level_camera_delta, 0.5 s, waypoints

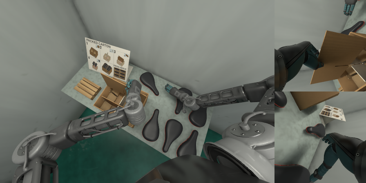R 304 775 316, 31 78 54, -87 0 50, 96, tips 15 -26 115, 21 120 115, 4 120 117, -13 121 113. L -53 526 236, -57 70 42, -55 6 -84, 0, tips 14 -39 124, 21 -54 126, 3 -54 125, -10 -40 66. Base. Head -30 68. Camera 896, 0 93 38, 100 0 0

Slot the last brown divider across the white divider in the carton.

R500500500t500499500i500500501m500500500r500500500 L488633504497500494499t499494498i500502499m500503499r500500499 E499500
